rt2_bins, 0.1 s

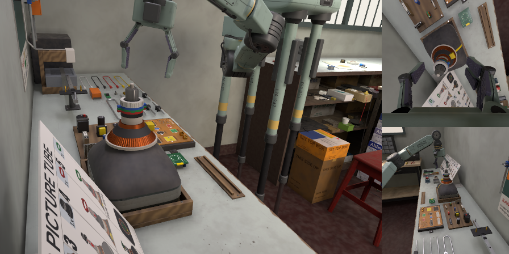R 805 157 1071, 12 -4 -99, -65 75 -11, 90. Base. Camera 1225 697 1209, -68 -63 -38, -70 71 8

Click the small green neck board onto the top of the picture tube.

0 117 126 115 118 122 160 64 128 128 128
